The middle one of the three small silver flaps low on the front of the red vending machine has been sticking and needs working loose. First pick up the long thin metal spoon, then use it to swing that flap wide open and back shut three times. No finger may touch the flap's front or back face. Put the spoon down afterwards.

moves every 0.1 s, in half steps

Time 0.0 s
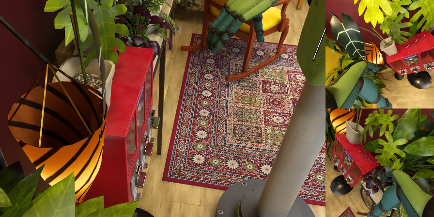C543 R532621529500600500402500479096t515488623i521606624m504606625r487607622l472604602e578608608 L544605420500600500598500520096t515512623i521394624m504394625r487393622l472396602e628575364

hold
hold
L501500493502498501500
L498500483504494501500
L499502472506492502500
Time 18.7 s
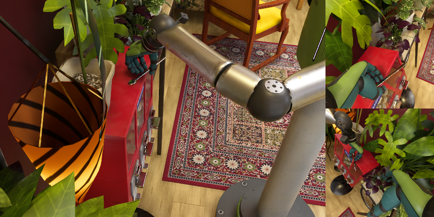C543 R532621529500600500402500479096t515488623i521606624m504606625r487607622l472604602e578608608 L493667475513599505572494431017t515470624i521437625m504437625r487436622l472434609e561626394

L500502497496510502500m500499501
L500502497497510500500
L500504497500510500500
L500504500500512500500
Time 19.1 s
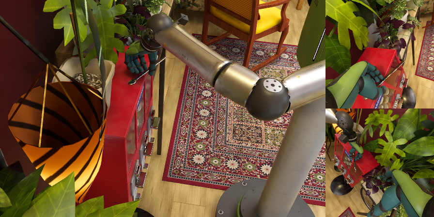C543 R532621529500600500402500479096t515488623i521606624m504606625r487607622l472604602e578608608 L493667474512599502567493426018t515470624i521437625m504437625r487436622l472434609e561626394

L498502499500510500500
L498502499498510499500m500498501
L498502499498510499500
L498502499500510500500m499497501
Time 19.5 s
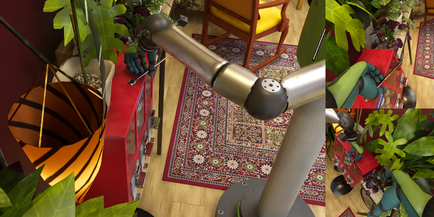C543 R532621529500600500402500479096t515488623i521606624m504606625r487607622l472604602e578608608 L493667474512599500560493420017t515470624i521437625m504438625r487436622l472434609e560627396

L498502499501510498500
L500502500501508498500
L499502502500508500500
Lm500496502
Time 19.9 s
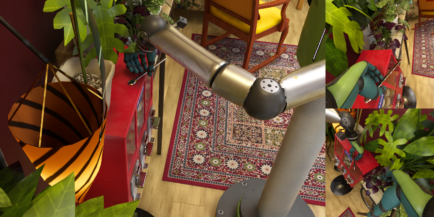C543 R532621528500600500402500479096t515488623i521606624m504606625r487607622l472604602e578608608 L493667474512599500555493416017t515470624i521437625m503438625r487436622l472434609e560628397

hold
L500502500
hold
L500500500t500503500i500497500m501493501r500498500l500497500
L499496502m501492501
L496492505t500502500
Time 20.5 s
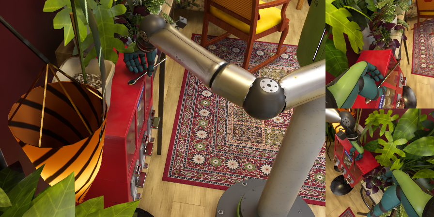C543 R532621528500600500402500479096t515488623i521606624m504606625r487607622l472604602e578608608 L493667474512599500554493416023t515472624i521435625m504433626r487434622l472432609e560627397

L498492506504494505500m500497501
L502492507506484512500m499502500
L508496506509478517500m499504499
L513498510511474521500
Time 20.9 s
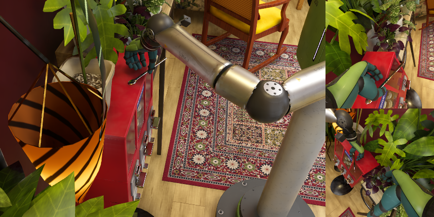C543 R532621528500600500402500479096t515488623i521606624m504606625r487607622l472604602e578608608 L493665476504600505562501422024t515473624i521434625m504432626r487434622l472432609e562627393

L519502512513472523500
L523504513512472524500
L523504513516478525500
L520504513521484529500
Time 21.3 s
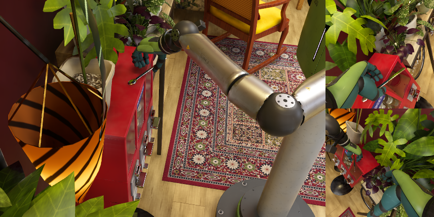C543 R532621529500600500402500479096t515488623i521606624m504606625r487607622l472604602e578608608 L496666479485598514574520436024t515473624i521434625m504434625r487434622l472432609e567630385

L518506509522490530500
L517508508524496528500
L515508507525500530500
L515508507524500531500
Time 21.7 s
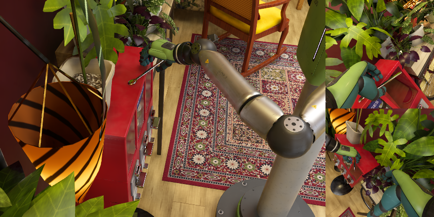C543 R532621529500600500402500479096t515488623i521606624m504606625r487607622l472604602e578608608 L500667481463588529570547446024t515473624i521434625m504434625r487434622l472432609e574641378

L512510504522500530500
L510512503524500531500
L504512501524500531500
L503512500524500531500
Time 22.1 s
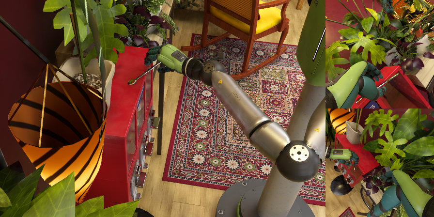C543 R532621528500600500402500479096t515488623i521606624m504606625r487607622l472604602e578608608 L501668483445571544556570456024t515473624i521434625m504434625r487434622l472432609e583659377

L500512500524500531500
L500514500524500531500
L498514499522500530500
L497514498524498528500
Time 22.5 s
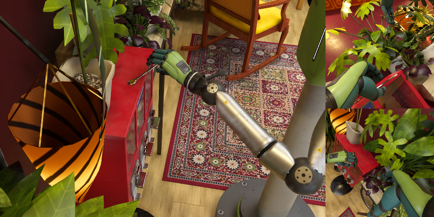C543 R532621528500600500402500479096t515488623i521606624m504606625r487607622l472604602e578608608 L502668483432548555538587469024t515473624i521434625m504434625r487434622l472432609e597683386

L495514496520498526500
L496512499515498519500
L496508499512498514500
L498506499508498509500
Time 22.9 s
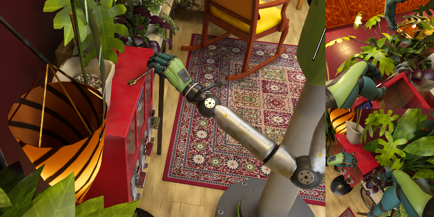C543 R532621529500600500402500479096t515488623i521606624m504606625r487607622l472604602e578608608 L501670483425531559524595481024t515473624i521434625m504434625r487434622l472432609e608700402

hold
L497500500502500501500
L497500500
hold
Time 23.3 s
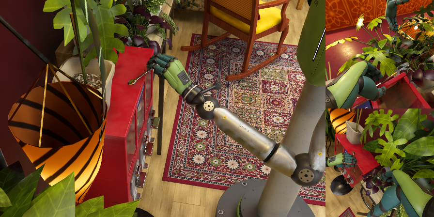C543 R532621529500600500402500479096t515488623i521606624m504606625r487607622l472604602e578608608 L500670483425528560522596483024t515473624i521434625m504434625r487434622l472432609e609702405

hold
L499500502t500495500i500504500m500505500r500505500l500506500
L498498503
L498498503t500495500i500504500m500505500r500505500l501506500
Lt500495500i500504500m500505500r500505500l501506500
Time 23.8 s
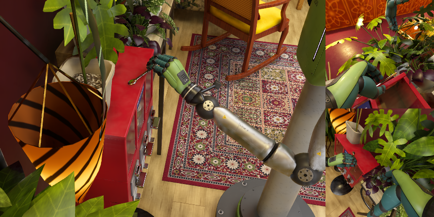C543 R532621529500600500402500479096t515488623i521606624m504606625r487607622l472604602e578608608 L500670483425528560522596483015t515468624i521438625m504438625r487439622l472438609e609701406

Lt500496500i500504500m500505500r500505500l500506500
Lt500495500i500504500m500505500r500505500l500506500
Lt500495500i500505500m500505500r500506500l500505500
Lt500495500i500505500m500505500r500506500
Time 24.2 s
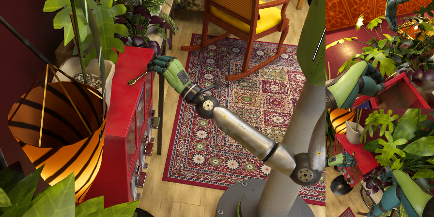C543 R532621529500600500402500479096t515488623i521606624m504606625r487607622l472604602e578608608 L500670484425528560522596483005t515463625i521442625m504444625r487444622l472444610e609701406

Lt500499500i500505500m500501500
Lt500500499i500505500r501500499
Lt501485495i500505498m501505498r501504498l500503500
Lt503472489i499510495m501508496
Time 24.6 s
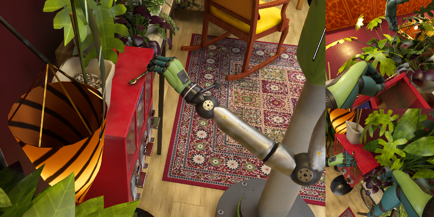C543 R532621529500600500402500479096t515488623i521606624m504606625r487607622l472604602e578608608 L500670484425528560522596483001t515462625i521447626m504446626r487446622l472447610e609701406

Lt504464483i499515492m501510495r501505498
Lt504467483i499516492m501511495r501506497
Li499517492m501511494r501507497
hold
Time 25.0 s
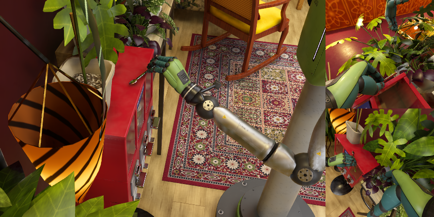C543 R532621529500600500402500479096t515488623i521606624m504606625r487607622l472604602e578608608 L500670484425528560522596483000t515459624i519446625m505446626r487446622l472449610e609701406

Ll500494500
hold
hold
Li503517492l501500499
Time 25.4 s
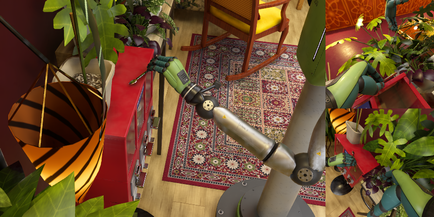C543 R532621529500600500402500479096t515488623i521606624m504606625r487607622l472604602e578608608 L500670484425528560522596482000t515459624i517446625m505446626r487446622l473445609e609701406

hold
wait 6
Le506506512
hold
hold
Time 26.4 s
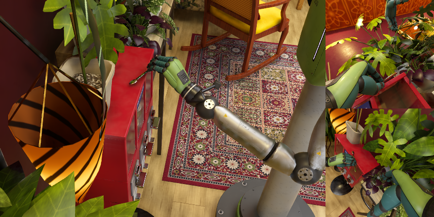C543 R532621529500600500402500479096t515488623i521606624m504606625r487607622l472604602e578608608 L500670484425528560522596482000t515459624i517446625m505446626r487446622l473445609e609702407

L521486499501498498500
L547474498500494497500
L574478502496484492500e535490451
L592492503494474488500e543490448
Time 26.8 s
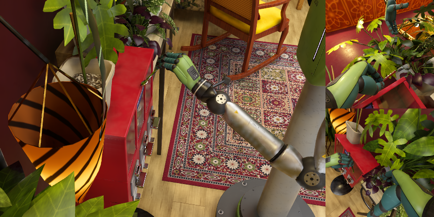C543 R532621529500600500402500479096t515488623i521606624m504606625r487607622l472604602e578608608 L507666483423530557524595482000t515459624i517446625m505446625r487448622l473445609e613701400

L588518488494470485500e559496460
L570544466494472482500t502471484i503519491m500509495
L541564451495476484500
L518574441497480485500t500472485i501521491
